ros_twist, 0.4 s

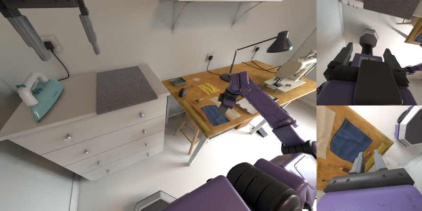R 377 -543 127, 0 0 -100, -69 72 0, 30. L 447 52 516, 0 0 -100, 0 -100 0, 94. Camera 126 -32 596, 66 -28 -70, -38 -92 0

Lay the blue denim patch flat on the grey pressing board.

right_twist: {linear: {x: -0.001, y: -0.005, z: -0.016}, angular: {x: 0.00, y: 0.00, z: 0.02}}
right_gripper: {position: 0.030}
left_twist: {linear: {x: 0.000, y: 0.000, z: 0.000}, angular: {x: 0.00, y: 0.00, z: 0.00}}
left_gripper: {position: 0.094}
